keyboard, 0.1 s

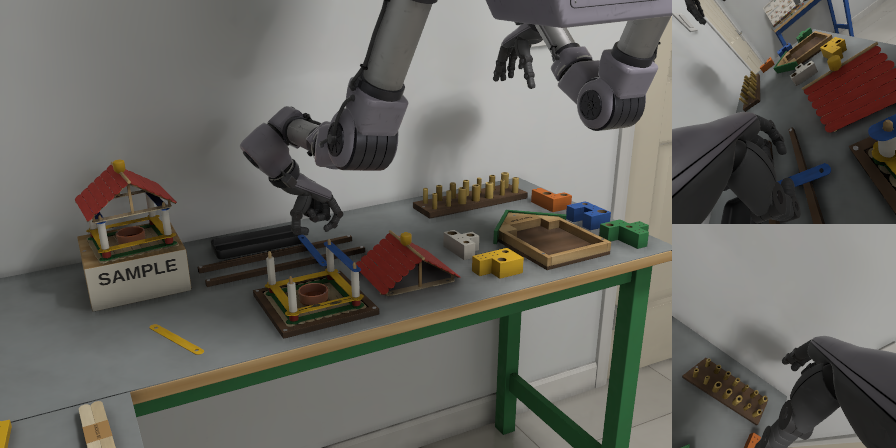R 394 311 1614, 0 100 0, -39 0 92, 96, tips 15 -12 123, 26 105 124, 5 106 125, -16 106 122, -40 102 103. L -70 563 1363, -4 100 -2, -84 -4 -54, 19, tips 15 -23 109, 23 -70 110, 5 -43 74, -11 -40 66, -27 -38 59. Base. Camera 628, -2 37 93, 100 5 0

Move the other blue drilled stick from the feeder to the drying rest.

L> d6 r11 s20
